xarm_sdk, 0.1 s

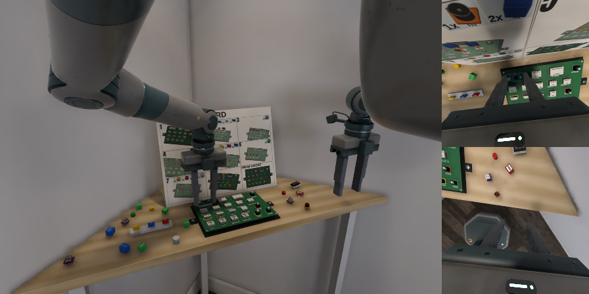R 443 -287 96, 0 0 -100, 1 -100 0, 60. L 633 95 35, 1 0 -100, 0 -100 0, 45. Base. Camera -30 287 449, 89 -33 -32, -35 -94 0
right.set_servo_cartesian([443.4, -286.6, 96.1, 179.9, 0.0, 0.3])
right.set_gripper_position(397)
left.set_servo_cartesian([633.0, 94.9, 35.1, -180.0, -0.4, 0.2])
left.set_gripper_position(298)
base.move(0.0, 0.0, 0.0)

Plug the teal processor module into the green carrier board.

right.set_servo_cartesian([443.9, -286.4, 95.8, 179.8, 0.1, 0.3])
left.set_servo_cartesian([630.7, 95.6, 25.2, -180.0, -0.1, 0.2])
left.set_gripper_position(232)
